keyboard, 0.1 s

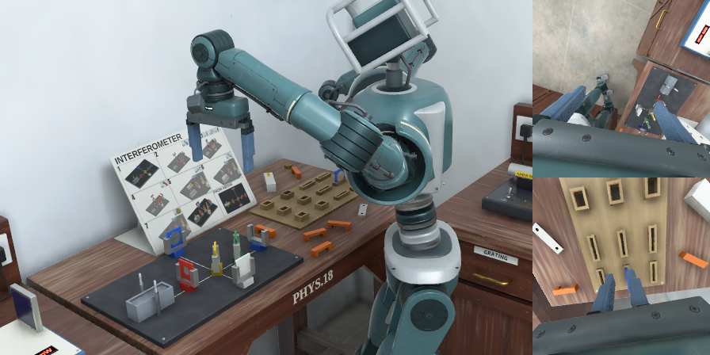R 152 848 2203, 0 100 0, -79 0 61, 22. L -115 495 1297, 0 100 -1, -82 0 57, 110. Base. Camera 1824, -2 38 92, 100 7 0

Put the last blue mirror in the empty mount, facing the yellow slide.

R> d9 f10 w12 e1
